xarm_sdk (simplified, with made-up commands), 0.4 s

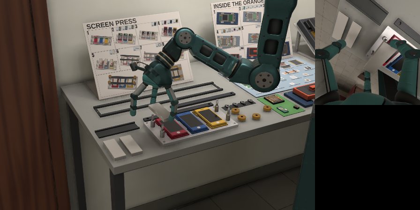R 400 130 967, 10 12 -99, -61 -77 -16, 118, tips 0 -66 152, 59 34 152, -59 34 152. Base. Camera -69 1199 1596, 35 -82 -46, -92 -39 1
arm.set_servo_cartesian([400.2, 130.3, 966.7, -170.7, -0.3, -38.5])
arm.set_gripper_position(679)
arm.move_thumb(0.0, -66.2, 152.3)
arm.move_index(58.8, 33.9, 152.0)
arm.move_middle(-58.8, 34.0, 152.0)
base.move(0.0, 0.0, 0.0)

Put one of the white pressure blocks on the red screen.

arm.set_servo_cartesian([382.7, 86.6, 926.3, -170.8, -0.3, -40.6])
arm.set_gripper_position(593)
arm.move_thumb(0.0, -66.4, 152.3)
arm.move_index(54.7, 31.9, 152.9)
arm.move_middle(-54.9, 32.0, 153.0)
